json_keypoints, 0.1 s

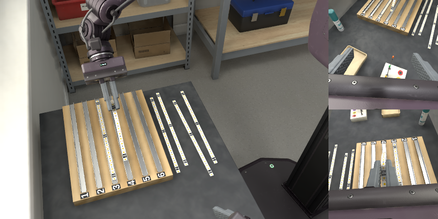R 606 -260 149, 13 79 -59, 98 -18 -2, 9. L 591 132 172, 19 -78 -60, -98 -20 -5, 110. Camera 740 304 743, -30 -61 -74, -89 46 -1
{"right": {"points": [590.2, -355.3, 220.4, 592.3, -257.5, 149.4, 620.5, -262.7, 148.8]}, "left": {"points": [568.3, 224.9, 244.1, 527.4, 118.9, 168.4, 654.6, 144.7, 175.2]}}

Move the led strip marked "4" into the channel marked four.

{"right": {"points": [591.1, -355.5, 207.2, 597.2, -258.4, 136.4, 616.9, -262.0, 135.8]}, "left": {"points": [568.3, 225.1, 243.9, 527.5, 119.0, 168.2, 654.7, 144.8, 175.1]}}
